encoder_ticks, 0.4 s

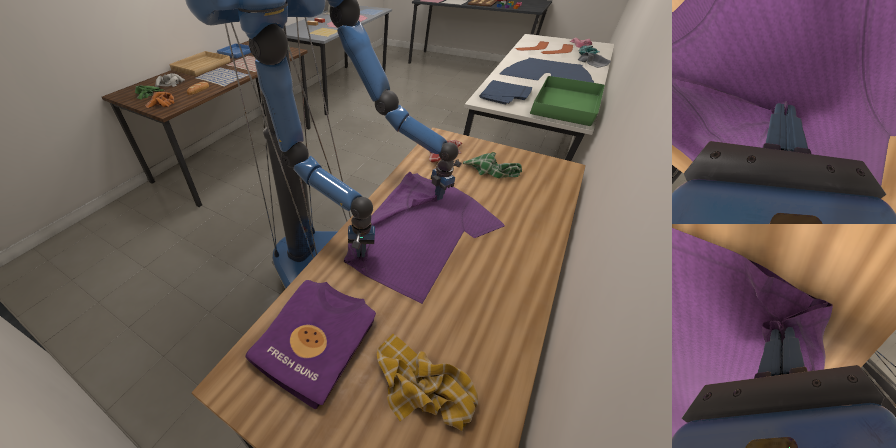R joints 8 2 78 0 -80 -127, 435 -267 824, 0 0 -100, -88 -47 0, 7. L joints -3 28 44 0 -72 -118, 570 190 836, 0 0 -100, 86 -51 0, 3. Torso joints 835. Base. Camera 858 -1035 1798, -41 60 -68, 84 54 -4
2141,2075,2933,2048,1136,608,7,2014,2362,2550,2047,1232,707,3,835,0,0,2048

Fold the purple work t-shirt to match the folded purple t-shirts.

2168,2068,2963,2046,1113,680,7,2014,2362,2548,2047,1233,706,0,835,0,0,2048
